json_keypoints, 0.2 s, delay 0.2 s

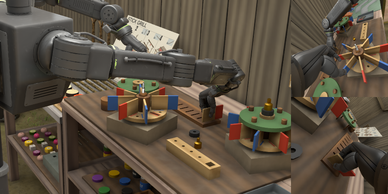R 669 -153 53, 14 -1 -99, 8 100 0, 9, tips 13 27 104, 18 48 106, 3 49 106, -11 51 102, -23 51 92. L 500 44 199, -15 -10 -98, -55 84 0, 17, tips 13 -19 105, 13 -60 105, 6 -37 62, -8 -34 55, -17 -33 50. Base. Camera -557 -1137 705, 64 68 -36, 74 -68 3
{"right": {"points": [652.3, -151.4, 172.3, 667.9, -167.6, 53.5, 670.2, -138.2, 53.4], "thumb": [13.1, 26.8, 104.4], "index": [17.8, 48.2, 106.0], "middle": [3.5, 49.5, 105.8], "ring": [-10.6, 51.2, 102.1], "little": [-23.4, 51.4, 92.2]}, "left": {"points": [517.6, 55.1, 317.2, 489.9, 58.9, 199.0, 510.0, 28.1, 199.0], "thumb": [12.7, -18.8, 104.5], "index": [12.9, -59.8, 105.5], "middle": [5.7, -36.7, 62.4], "ring": [-7.9, -34.3, 55.0], "little": [-17.5, -33.2, 50.2]}, "base": [0.0, 0.0, 0.000]}

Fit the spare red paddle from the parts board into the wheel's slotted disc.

{"right": {"points": [652.3, -151.4, 172.2, 668.3, -162.8, 53.4, 669.8, -142.8, 53.4], "thumb": [13.1, 31.9, 104.5], "index": [17.0, 42.2, 104.8], "middle": [3.5, 45.9, 104.1], "ring": [-10.6, 40.2, 102.2], "little": [-23.6, 41.8, 91.3]}, "left": {"points": [517.7, 55.0, 317.1, 490.0, 58.9, 199.0, 510.1, 28.1, 199.0], "thumb": [12.5, -19.2, 104.3], "index": [12.8, -59.4, 105.5], "middle": [5.7, -36.8, 62.0], "ring": [-8.0, -34.1, 54.9], "little": [-17.3, -33.2, 50.3]}}
